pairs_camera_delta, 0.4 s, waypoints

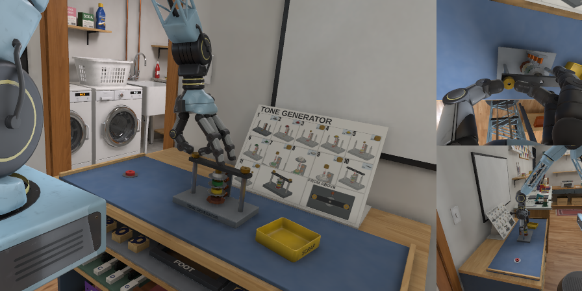R -61 21 907, 3 98 20, 86 8 -51, 18, tips 0 -22 158, 30 95 175, 0 19 161, -30 95 175. Camera 411, 9 -96 -26

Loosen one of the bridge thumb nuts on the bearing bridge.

position x=+2 y=+1 z=+1 rotation rx=+3.4 ry=-40.4 rz=-10.7 grip=-15 thumb thumb_x=+0 thumb_y=+21 thumb_z=-13 index index_x=+0 index_y=-1 index_z=+1 middle middle_x=+0 middle_y=-35 middle_z=-26 ring ring_x=+0 ring_y=-1 ring_z=+1
